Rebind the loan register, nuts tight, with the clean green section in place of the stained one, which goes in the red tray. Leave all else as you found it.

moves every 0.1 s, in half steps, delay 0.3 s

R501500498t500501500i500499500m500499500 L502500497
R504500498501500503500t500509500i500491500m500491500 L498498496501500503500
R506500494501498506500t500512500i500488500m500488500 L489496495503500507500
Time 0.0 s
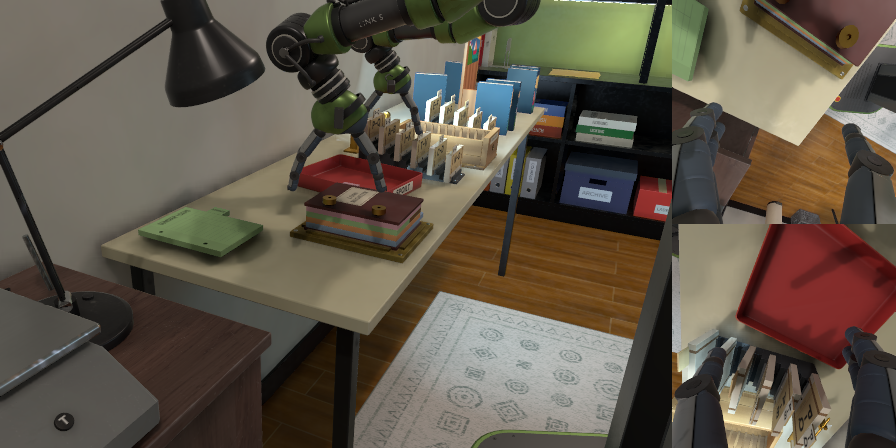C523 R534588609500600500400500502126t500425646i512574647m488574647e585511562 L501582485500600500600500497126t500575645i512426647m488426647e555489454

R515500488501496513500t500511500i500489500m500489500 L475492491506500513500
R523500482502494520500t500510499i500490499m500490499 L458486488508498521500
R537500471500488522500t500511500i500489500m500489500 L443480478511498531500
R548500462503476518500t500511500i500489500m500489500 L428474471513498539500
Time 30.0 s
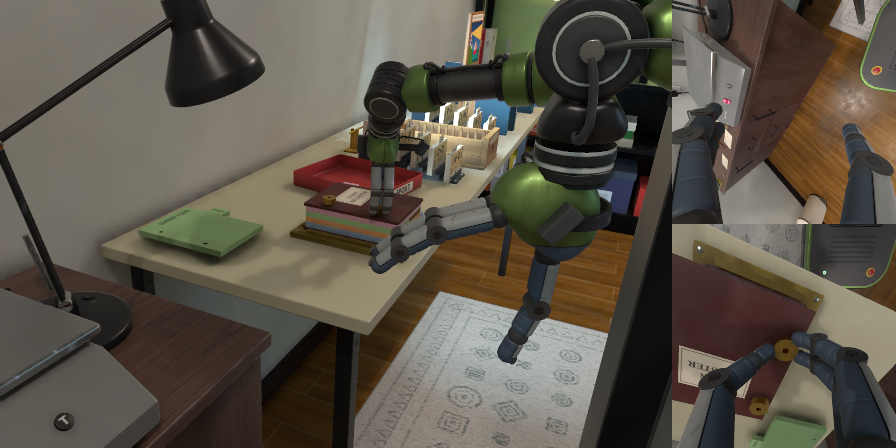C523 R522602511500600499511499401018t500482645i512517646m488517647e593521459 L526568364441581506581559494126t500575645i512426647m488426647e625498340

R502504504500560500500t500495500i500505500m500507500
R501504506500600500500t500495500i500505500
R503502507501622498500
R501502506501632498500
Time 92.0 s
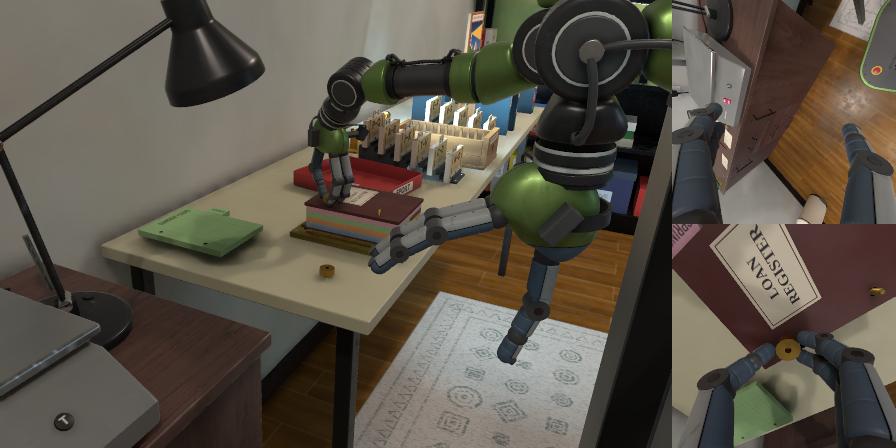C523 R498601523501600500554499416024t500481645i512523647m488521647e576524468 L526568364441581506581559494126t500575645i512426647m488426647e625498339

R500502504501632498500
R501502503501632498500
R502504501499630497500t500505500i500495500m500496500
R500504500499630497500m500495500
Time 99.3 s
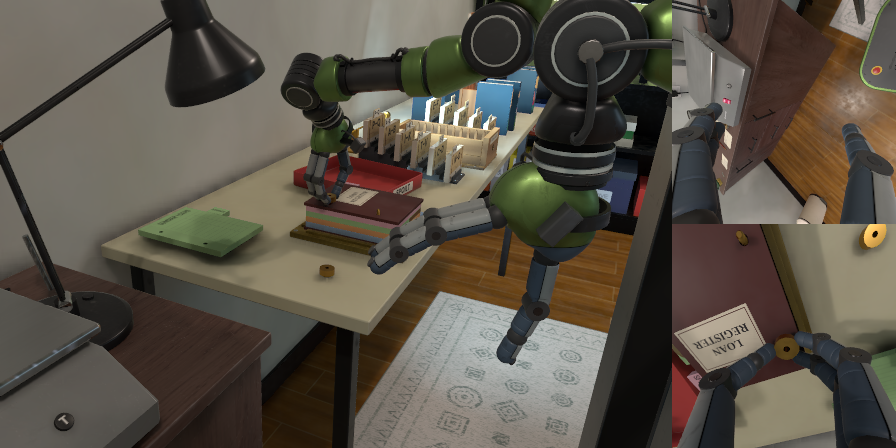C523 R498601524500600499441499419018t500483645i512520646m488517645e561523476 L526568364441581506581559494126t500575645i512426647m488426647e625498340

R501504503501378503500t500503499i500496499m500497499
R502504504501388503500t500499500i500501500m500501500
R502504504501416503500t500497500i500502500m500502500
R504504505499480502500t500496500i500503500m500503500
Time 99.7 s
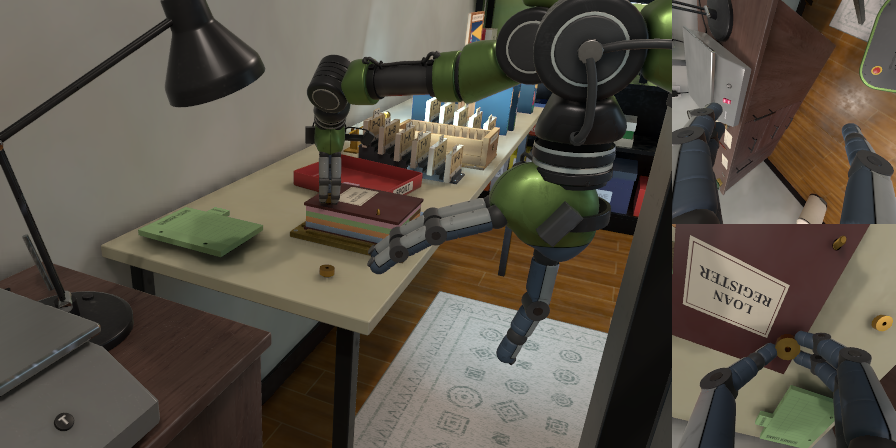C523 R498601523501600499526499403017t500485644i512520647m488517645e574524469 L526568364441581506581559494126t500575645i512426647m488426647e625498340

R504506505497544501500t500495500i500504499m500503499
R502506504497592501500
R500504504500614500500i500501500m500502500
R500502504503626499500t500497500
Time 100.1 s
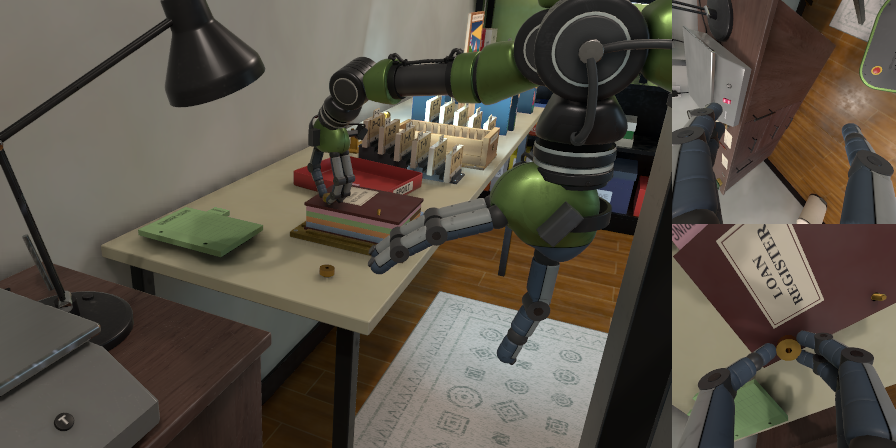C523 R498601524500600500560500420024t500481644i512523647m488521646e577524468 L526568364441581506581559494126t500575645i512426647m488426647e625498339

R500502504501630498500m500500501
R501504503501632498500t500497501m500500501
R501504503501630498500t500499501i500499500m500501501
R502504501499630497500t500503501i500495500m500496501
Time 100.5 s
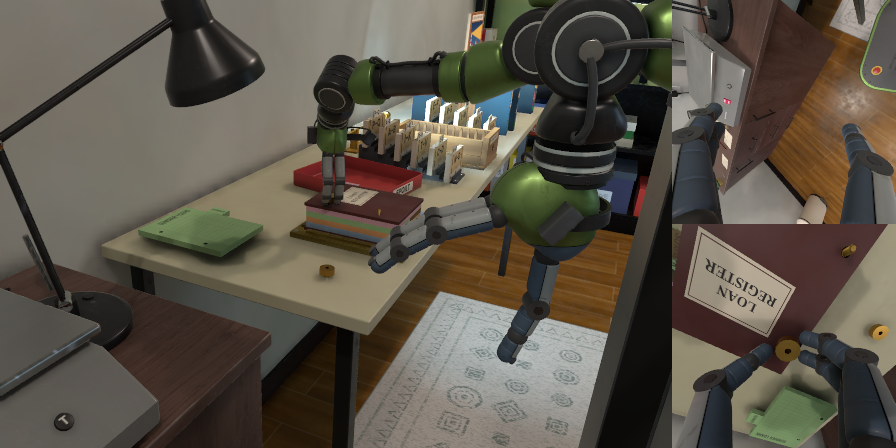C523 R498601524500600499506499400029t500478645i512525647m488523645e572524471 L526568364441581506581559494126t500575645i512426647m488426647e625498340

R502502501498630499500t500504500
R500502500498630499500t500505500i500495500m500495500
R500502500498630499500t500501500i500499500m500499500
R502504501498574496500t500503499i500497499m500498499
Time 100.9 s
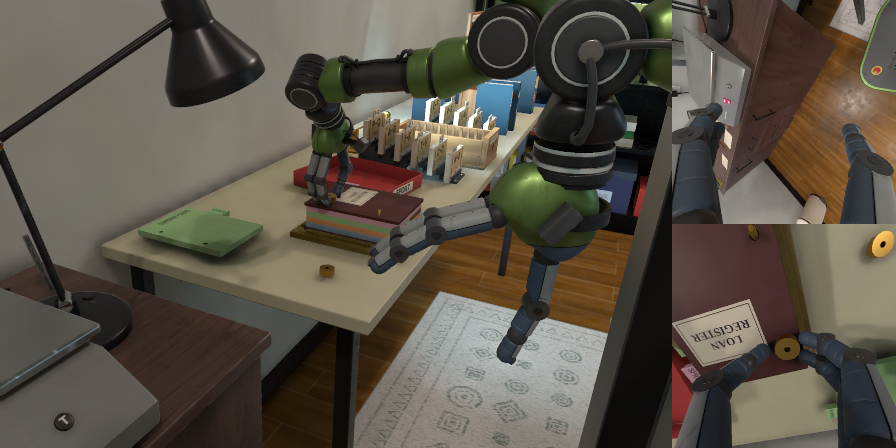C523 R499601524499600500433500426030t500476645i512524647m488523647e561523477 L526568364441581506581559494126t500575645i512426647m488426647e625498340

R501504503498490499500t500507497i500494498m500495498
R500504504498416499500t500511496i500491497m500492497
R500504504499382502500t500506499i500494499m500496499
R500502504500372500500t500503500i500495499m500499500
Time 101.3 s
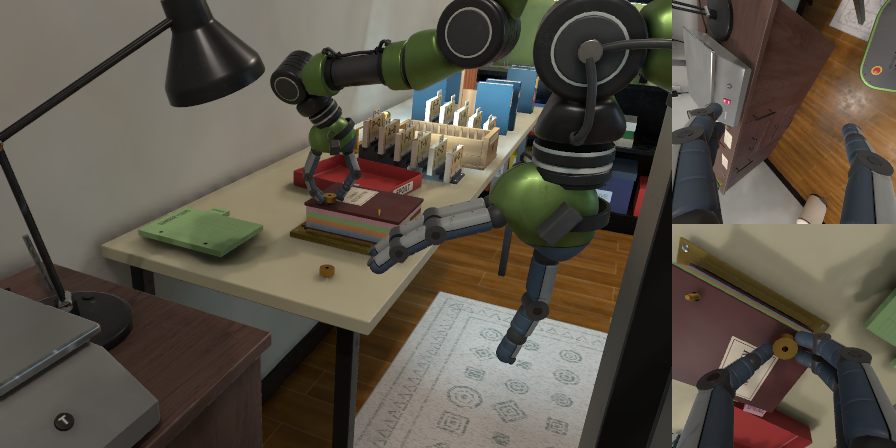C523 R499601523500600500401500489022t500480645i512520647m488519646e552521483 L526568364441581506581559494126t500575645i512426647m488426647e625498340

R500502504500370500500t500503499i500493498m500498500
R500504504500370500500t500505498m500497499
R500504504501370503500t500506497i500491497m500496498
R500504504501370503500t500507497i500490497m500495498
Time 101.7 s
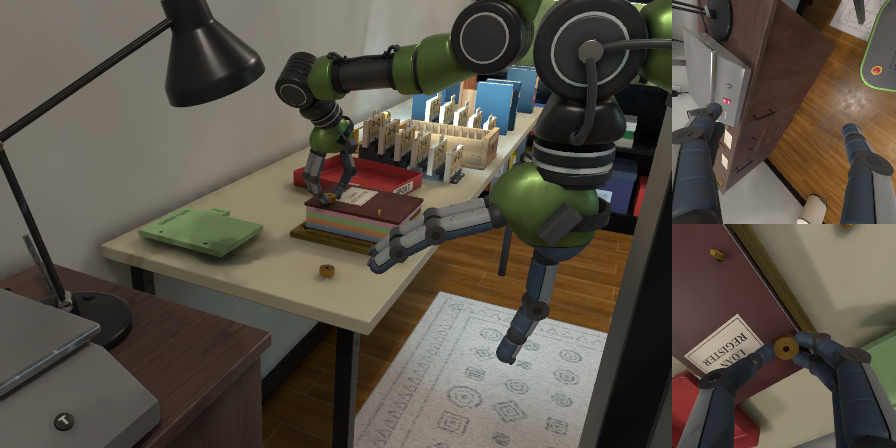C523 R499601524500600499423499436018t500483645i512520647m488516646e558522478 L526568364441581506581559494126t500575645i512426647m488426647e625498340

R500504504501370503500t500507497m500494498
R500504504502376501500t500503499i500495498m500497499
R501504503501386503500t500499500i500501500m500500501
R500504504499406502500t500498500i500502500m500502500
